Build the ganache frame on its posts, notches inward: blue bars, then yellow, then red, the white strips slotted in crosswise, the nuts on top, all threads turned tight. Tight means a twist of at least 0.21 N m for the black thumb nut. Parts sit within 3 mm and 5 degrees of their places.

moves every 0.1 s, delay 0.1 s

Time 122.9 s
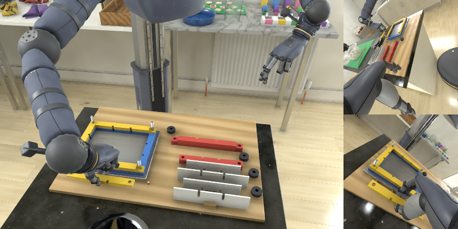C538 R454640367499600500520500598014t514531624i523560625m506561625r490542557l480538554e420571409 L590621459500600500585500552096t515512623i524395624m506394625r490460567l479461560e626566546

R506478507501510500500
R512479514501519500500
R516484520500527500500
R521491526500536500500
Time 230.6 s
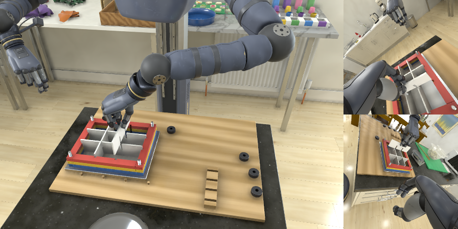C538 R392621445500600500568500427027t514525624i524568626m507568625r490540566l478539559e358578538 L465627402495600501599505490000t515460624i524448626m506446625r490458556l479462554e567574417

L500508500
L500509500
L500508500
L500507500
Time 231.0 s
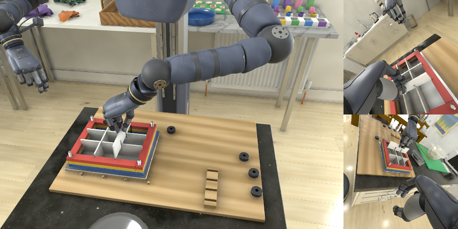C538 R392621445500600500568500427027t514525624i524568626m507568625r490540566l478539559e358578538 L465630401495600501599505490000t515460624i524448626m506446625r490458556l479462554e566576418

hold
hold
hold
L500500500500500499500
L501502500
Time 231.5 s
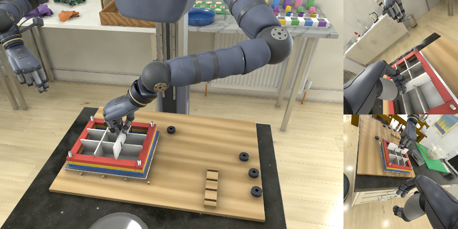C538 R392621445500600500568500427027t514525624i524568626m507568625r490540566l478539559e358578538 L465631401495600501599505490000t515460624i524448626m506446625r490458556l479462554e566576418

L501504500e500498499
L500506501
L500505500
L500506501
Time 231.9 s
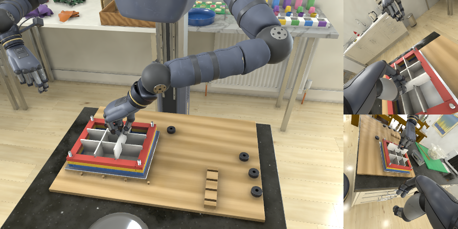C538 R392621445500600500568500427027t514525624i524568626m507568625r490540566l478539559e358578538 L465633402496600501599504490000t515460624i524448626m506446625r490458556l479462554e566576418

hold
hold
hold
L500501499
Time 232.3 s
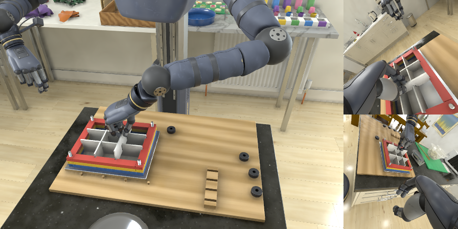C538 R392621445500600500568500427027t514525624i524568626m507568625r490540566l478539559e358578538 L465634402496600501599504490000t515460624i524448626m506446625r490458556l479462554e566576418

L500502499500499501500
L500504500
L501505500
L500506500
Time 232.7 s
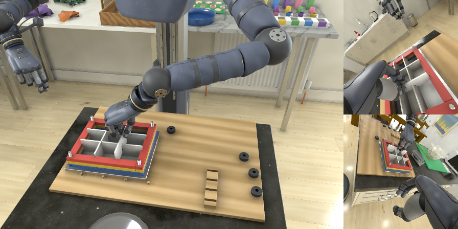C538 R392621445500600500568500427027t514525624i524568626m507568625r490540566l478539559e358578538 L465636401495600501599505491000t515460624i524448626m506446625r490458556l479462554e566577419

L500507500
L500508501
L500506501
L500503500
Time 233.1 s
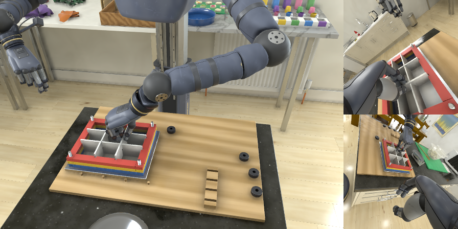C538 R392621445500600500568500427027t514525624i524568626m507568625r490540566l478539559e358578538 L465639402495600501599505491000t515460624i524448626m506446625r490458556l479462554e565579419

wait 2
Lt502484494i498508497m499507497
Lt501494498i499503499m500502499
Lt500501500i500499500m500499500
Lt500502500i500497500m500498500
Lt500503500i500497500m500497500
